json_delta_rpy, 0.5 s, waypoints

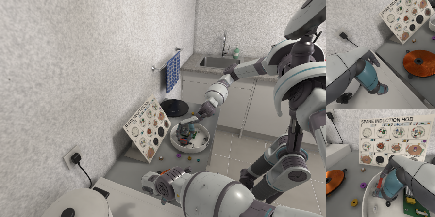R 526 23 860, 1 55 -83, 100 -2 0, 26, tips 21 25 153, 22 90 155, 9 54 84. L 522 501 955, 1 0 -100, -95 31 -1, 50, tips 21 -10 153, 21 -106 155, 8 -54 93. Base. Camera 301 879 1702, 32 -76 -56, -93 -37 -4

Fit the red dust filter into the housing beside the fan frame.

{"right": {"position": {"x": -1.9, "y": 21.0, "z": -19.1}, "rotation": {"roll": -0.1, "pitch": 0.0, "yaw": 0.0}, "grip": 0.10, "thumb": {"thumb_x": 1.3, "thumb_y": 18.3, "thumb_z": -3.3}, "index": {"index_x": 2.2, "index_y": -18.2, "index_z": -3.5}, "middle": {"middle_x": 0.0, "middle_y": 1.0, "middle_z": -5.1}}, "left": {"position": {"x": 0.0, "y": -0.1, "z": -0.5}, "grip": 0.41, "thumb": {"thumb_x": 0.1, "thumb_y": -0.3, "thumb_z": 0.0}, "index": {"index_x": 0.0, "index_y": -0.2, "index_z": 0.0}, "middle": {"middle_x": 0.0, "middle_y": 0.4, "middle_z": -0.7}}}
